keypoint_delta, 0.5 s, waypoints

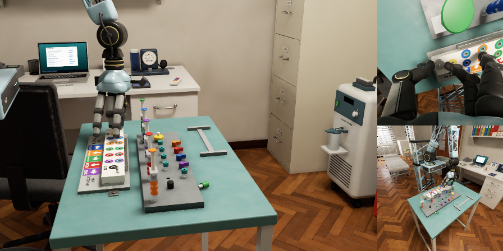R -234 409 1159, -1 100 -8, -16 -8 -98, 20, tips 0 -24 175, 30 96 176, 0 19 177, -30 98 175. Camera 466, 0 34 94, 100 1 0

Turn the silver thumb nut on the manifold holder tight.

R500499500502501507499500493t500496499i500502499m500505500r500501500
